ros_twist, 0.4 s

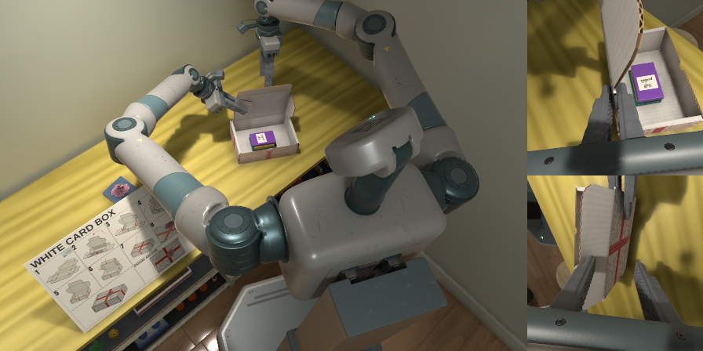R 706 -50 256, -23 2 -97, 97 -8 -24, 56. L 688 30 139, -7 -71 -70, -100 9 1, 9. Base. Camera -229 350 1367, 45 -22 -86, -30 -95 8

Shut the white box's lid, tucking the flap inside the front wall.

right_twist: {linear: {x: -0.044, y: 0.007, z: -0.098}, angular: {x: 0.03, y: 0.38, z: -0.01}}
right_gripper: {position: 0.044}
left_twist: {linear: {x: 0.003, y: 0.001, z: 0.000}, angular: {x: 0.00, y: 0.01, z: 0.00}}
left_gripper: {position: 0.006}
cmd_vel: {linear: {x: 0.000, y: 0.000}, angular: {z: 0.000}}
